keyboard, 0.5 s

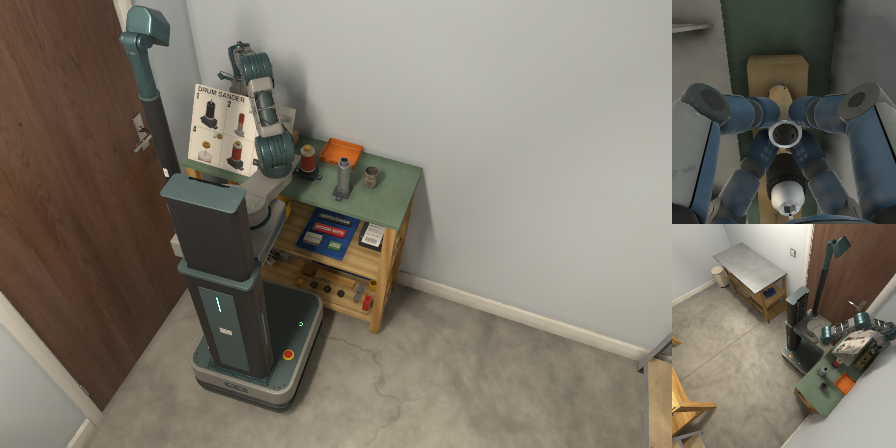R -335 1326 1757, -2 100 10, 91 -2 40, 17, tips 0 -18 156, 18 0 156, 0 18 157, -18 0 156. Base. Camera 1449, 2 76 65, 100 -3 0

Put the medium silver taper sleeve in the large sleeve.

> r26 x15 thumb 0 2 -2 index -3 0 -3 middle 0 -4 -4 ring 4 0 -4
